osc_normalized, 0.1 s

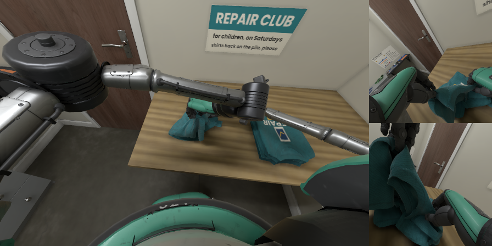R 486 -191 58, 15 49 -86, 69 57 44, 0, tips 15 39 125, 21 53 126, 2 51 126, -12 47 122, -27 49 109. L 399 -113 193, 22 6 -97, -77 -60 -21, 0, tips 15 -39 125, 20 -54 127, 3 -54 126, -13 -47 121, -28 -49 109. Base. Head -9 49. Camera 110 -12 534, 58 -10 -81, -15 -99 1

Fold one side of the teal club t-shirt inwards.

[0.008, 0.011, 0.000, 0.000, 0.000, 0.000, 1.00, 0.000, 0.000, 0.000, 0.000, 0.000, 0.000, 0.000, 0.000, 0.000, 0.000, 0.000, 0.000, 0.000, 0.000, 0.000, 0.008, 0.011, 0.000, 0.000, 0.000, 0.000, 1.00, 0.000, 0.000, 0.000, 0.000, 0.000, 0.000, 0.000, 0.000, 0.000, 0.000, 0.000, 0.000, 0.000, 0.000, 0.000, -0.010, -0.008, 0.000, 0.000, 0.000]
